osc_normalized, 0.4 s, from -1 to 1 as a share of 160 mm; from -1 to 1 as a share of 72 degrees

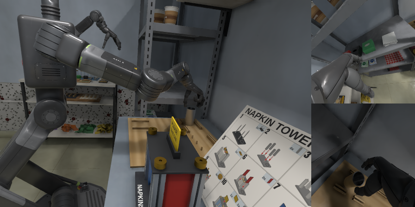R 660 -171 129, 0 0 -100, 97 -23 0, 66, tips 15 6 124, 24 87 125, 6 87 125, -10 40 66, -21 40 59. L 341 427 399, 0 0 -100, -100 0 0, 96, tips 15 12 123, 21 -106 124, 4 -106 125, -13 -107 122, -28 -104 102. Base. Camera 39 -859 399, 46 83 -30, 88 -46 9

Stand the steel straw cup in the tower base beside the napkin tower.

[-0.015, 0.011, -0.115, -0.001, 0.001, 0.007, -0.38, 0.000, 0.000, 0.000, 0.000, 0.000, 0.000, 0.000, 0.000, 0.000, 0.000, 0.000, 0.000, 0.000, 0.000, 0.000, 0.000, 0.000, 0.000, 0.000, 0.000, 0.000, -1.00, 0.000, 0.000, 0.000, 0.000, 0.000, 0.000, 0.000, 0.000, 0.000, 0.000, 0.000, 0.000, 0.000, 0.000, 0.000, 0.000, 0.000, 0.000]
